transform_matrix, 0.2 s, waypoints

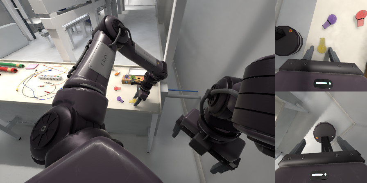R 302 54 242, 0 0 -100, 0 -100 0, 110. L 411 454 19, -36 26 -90, 58 81 0, 50. Camera 108 66 584, 46 55 -70, 77 -64 0
right matrix: 1.000 0.001 -0.001 0.302 0.001 -1.000 -0.002 0.054 -0.001 0.002 -1.000 0.242; gripper: 0.110
left matrix: -0.729 0.584 -0.357 0.411 0.525 0.812 0.256 0.454 0.440 -0.001 -0.898 0.019; gripper: 0.050

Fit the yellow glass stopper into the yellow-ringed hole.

right matrix: 1.000 0.001 -0.001 0.303 0.001 -1.000 -0.001 0.054 -0.001 0.001 -1.000 0.242
left matrix: -0.729 0.585 -0.357 0.411 0.525 0.811 0.256 0.454 0.439 -0.001 -0.898 0.019; gripper: 0.010
